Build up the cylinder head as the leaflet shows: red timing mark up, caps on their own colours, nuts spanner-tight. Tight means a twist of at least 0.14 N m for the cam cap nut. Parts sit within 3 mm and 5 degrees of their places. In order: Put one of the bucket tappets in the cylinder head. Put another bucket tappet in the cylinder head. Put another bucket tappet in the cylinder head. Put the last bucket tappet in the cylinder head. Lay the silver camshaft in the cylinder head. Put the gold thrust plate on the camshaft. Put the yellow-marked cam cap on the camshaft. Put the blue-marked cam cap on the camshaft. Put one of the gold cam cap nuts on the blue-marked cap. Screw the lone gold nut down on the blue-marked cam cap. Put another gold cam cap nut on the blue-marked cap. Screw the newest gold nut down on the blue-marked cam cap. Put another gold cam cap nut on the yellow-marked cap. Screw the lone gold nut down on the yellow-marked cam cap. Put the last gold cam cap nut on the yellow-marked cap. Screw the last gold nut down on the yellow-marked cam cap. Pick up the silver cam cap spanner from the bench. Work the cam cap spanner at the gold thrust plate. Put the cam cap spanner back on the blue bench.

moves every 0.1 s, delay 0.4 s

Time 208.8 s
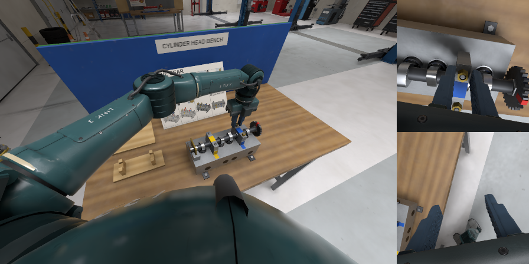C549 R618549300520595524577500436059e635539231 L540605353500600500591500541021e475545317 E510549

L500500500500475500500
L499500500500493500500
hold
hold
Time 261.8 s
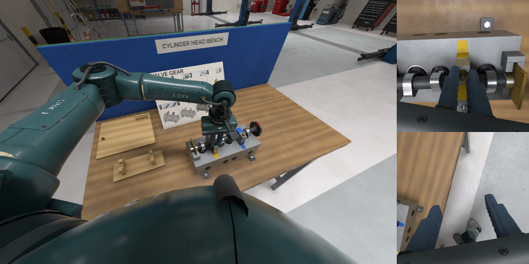C549 R618549300520595524577500436059e635539231 L515606327500600500401500488012e441542323 E510549

L496480501500498500500
L483475504500490500500
L464481509500478500500
L450490512500469500500
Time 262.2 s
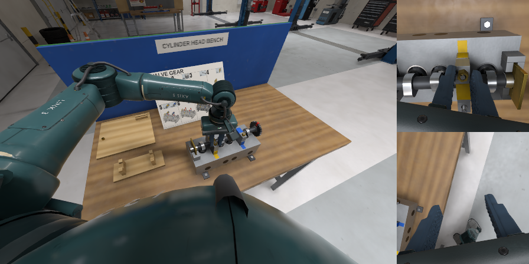C549 R618549300520595524577500436059e635539231 L515606327500600500401500488021e441542323 E510549

L446496513500464500500
L448499512500463501500
L451500511500462501500
L453500511499462501500
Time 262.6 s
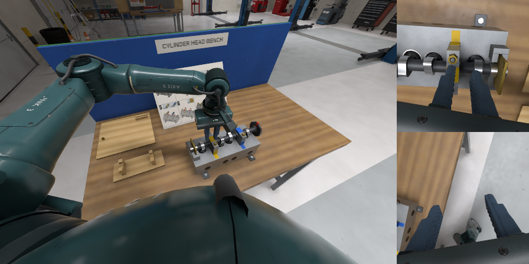C549 R618549300520595524577500436059e635539231 L505597330501600500406501467021e428538321 E510549

L455501511499462500500
L457501510500462500500
L459500509500463501500e471497481
L460500509500463501504e474496481
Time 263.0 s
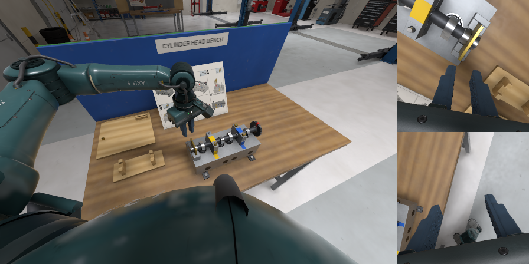C549 R618549300520595524577500437059e635539231 L486597334500600501431501428021e414538316 E510549

L461500509500463501500
L461500509500462500500
L461499510500462500500
L462500509500462500500
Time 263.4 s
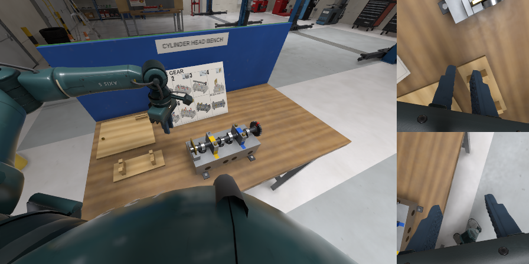C549 R618549300520595524577500437059e636539230 L468597338500600500479500402021e399538308 E510549

L462500509500462501500
L462500508500462501500
L462500508500462500500
L463500509500463500500
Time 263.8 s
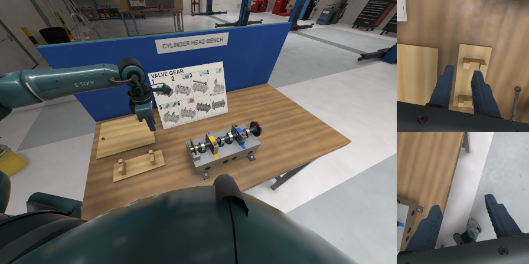C549 R618549300520595524577500436059e635539231 L450597342500600500540500408025e388538298 E510549

L463500509500463500500
L463500509500463501500e490498487
L462500508500462501500e491497488
L462500509500462500500e493499489
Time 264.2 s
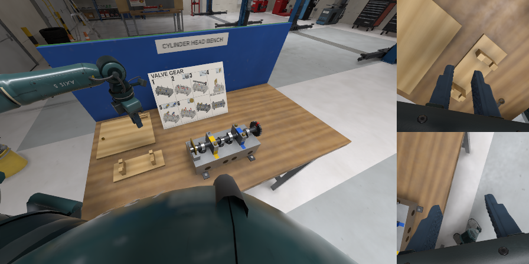C549 R618549300520595524577500436059e635539231 L436597344500600500578500438025e383538292 E510549

L461501509500462500500e493501490
L461503509500462500500e494501492
L461506508500462500500e496501493
L461512508500463500500e497502496
